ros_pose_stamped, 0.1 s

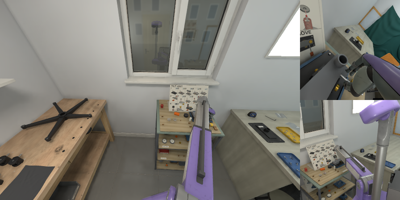R 602 -567 79, -6 1 -100, -24 -97 0, 22, tips 14 29 122, 22 67 123, 7 65 122, -8 29 69, -17 31 59. Base. Camera 42 149 798, 79 -18 -59, -23 -97 0
pose: {position: {x: 0.6024, y: -0.5667, z: 0.0785}, orientation: {x: -0.992, y: 0.119, z: 0.031, w: 0.003}}
gripper: {position: 0.0219}
thumb: {thumb_x: 0.0139, thumb_y: 0.0291, thumb_z: 0.1220}
index: {index_x: 0.0224, index_y: 0.0669, index_z: 0.1233}
middle: {middle_x: 0.0066, middle_y: 0.0651, middle_z: 0.1224}
ring: {ring_x: -0.0084, ring_y: 0.0295, ring_z: 0.0692}
little: {little_x: -0.0173, little_y: 0.0310, little_z: 0.0587}
base: {forward: 0.0000, left: 0.0000, turn_left: 0.000}

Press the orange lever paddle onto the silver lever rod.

pose: {position: {x: 0.6075, y: -0.5388, z: 0.1125}, orientation: {x: -0.998, y: 0.049, z: 0.035, w: 0.001}}
gripper: {position: 0.0410}
thumb: {thumb_x: 0.0149, thumb_y: 0.0181, thumb_z: 0.1220}
index: {index_x: 0.0234, index_y: 0.0779, index_z: 0.1233}
middle: {middle_x: 0.0066, middle_y: 0.0771, middle_z: 0.1234}
ring: {ring_x: -0.0084, ring_y: 0.0314, ring_z: 0.0772}
little: {little_x: -0.0183, little_y: 0.0320, little_z: 0.0667}
base: {forward: -0.0001, left: 0.0001, turn_left: 0.000}
